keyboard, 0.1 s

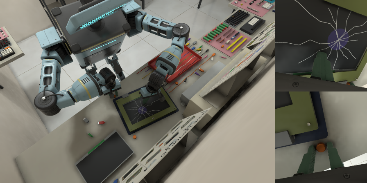R -187 893 506, 0 100 -1, -90 0 -44, 27. L 11 878 450, -31 94 -15, -84 -34 -41, 0. Base. Camera 907, -3 86 51, 100 4 0

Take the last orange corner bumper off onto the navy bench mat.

R> r1 z10
